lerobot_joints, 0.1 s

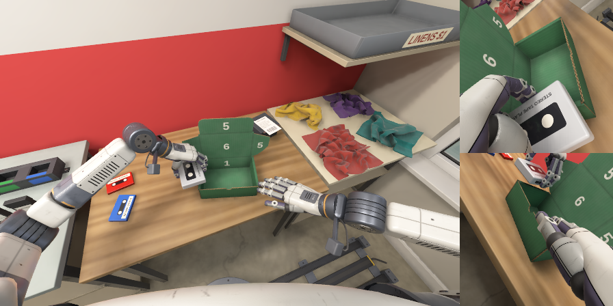R joints 5 80 -43 140 37 -28 21, 343 -186 835, 13 15 -98, 64 74 20, 29, tips 56 104 74, 27 144 97, 4 153 102, -18 144 98, -40 123 85. L joints 39 41 -46 106 72 -71 -26, 495 120 847, -1 1 -100, -32 95 1, 80, tips 15 -1 124, 24 -96 125, 6 -96 125, -11 -42 56, -22 -42 51. Torso joints 672. Base. Camera 127 -4 1379, 64 -3 -76, -5 -100 0
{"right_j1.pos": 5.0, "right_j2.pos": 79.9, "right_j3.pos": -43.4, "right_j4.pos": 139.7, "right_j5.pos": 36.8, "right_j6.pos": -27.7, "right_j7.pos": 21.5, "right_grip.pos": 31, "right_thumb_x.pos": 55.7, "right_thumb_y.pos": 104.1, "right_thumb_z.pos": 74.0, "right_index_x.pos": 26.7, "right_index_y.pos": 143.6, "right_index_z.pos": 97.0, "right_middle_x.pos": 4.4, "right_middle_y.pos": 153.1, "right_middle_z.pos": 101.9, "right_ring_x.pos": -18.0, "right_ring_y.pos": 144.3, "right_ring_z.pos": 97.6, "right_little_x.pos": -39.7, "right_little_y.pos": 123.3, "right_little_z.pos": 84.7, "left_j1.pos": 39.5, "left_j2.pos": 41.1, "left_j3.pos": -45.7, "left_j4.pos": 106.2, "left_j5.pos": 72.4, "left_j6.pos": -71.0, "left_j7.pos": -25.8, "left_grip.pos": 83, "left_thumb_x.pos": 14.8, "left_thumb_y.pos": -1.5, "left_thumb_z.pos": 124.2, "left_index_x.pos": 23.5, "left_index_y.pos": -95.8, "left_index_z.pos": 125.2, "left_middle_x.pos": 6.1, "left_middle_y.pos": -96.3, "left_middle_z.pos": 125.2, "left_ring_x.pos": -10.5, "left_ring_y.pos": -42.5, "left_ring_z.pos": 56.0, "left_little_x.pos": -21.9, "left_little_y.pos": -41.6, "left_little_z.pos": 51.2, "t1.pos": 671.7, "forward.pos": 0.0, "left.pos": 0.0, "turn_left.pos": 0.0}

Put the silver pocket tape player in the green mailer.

{"right_j1.pos": 4.9, "right_j2.pos": 80.0, "right_j3.pos": -43.4, "right_j4.pos": 139.7, "right_j5.pos": 36.7, "right_j6.pos": -27.5, "right_j7.pos": 21.6, "right_grip.pos": 31, "right_thumb_x.pos": 56.0, "right_thumb_y.pos": 104.5, "right_thumb_z.pos": 74.2, "right_index_x.pos": 26.6, "right_index_y.pos": 143.6, "right_index_z.pos": 97.1, "right_middle_x.pos": 4.4, "right_middle_y.pos": 153.1, "right_middle_z.pos": 101.9, "right_ring_x.pos": -18.1, "right_ring_y.pos": 144.4, "right_ring_z.pos": 97.5, "right_little_x.pos": -39.8, "right_little_y.pos": 123.4, "right_little_z.pos": 84.7, "left_j1.pos": 44.2, "left_j2.pos": 32.3, "left_j3.pos": -49.9, "left_j4.pos": 100.4, "left_j5.pos": 73.0, "left_j6.pos": -74.0, "left_j7.pos": -31.2, "left_grip.pos": 68, "left_thumb_x.pos": 15.9, "left_thumb_y.pos": -25.9, "left_thumb_z.pos": 123.1, "left_index_x.pos": 22.8, "left_index_y.pos": -82.2, "left_index_z.pos": 126.3, "left_middle_x.pos": 6.6, "left_middle_y.pos": -85.0, "left_middle_z.pos": 124.5, "left_ring_x.pos": -10.8, "left_ring_y.pos": -42.8, "left_ring_z.pos": 55.6, "left_little_x.pos": -21.4, "left_little_y.pos": -41.6, "left_little_z.pos": 51.2, "t1.pos": 671.8, "forward.pos": 0.0, "left.pos": 0.1, "turn_left.pos": 0.0}
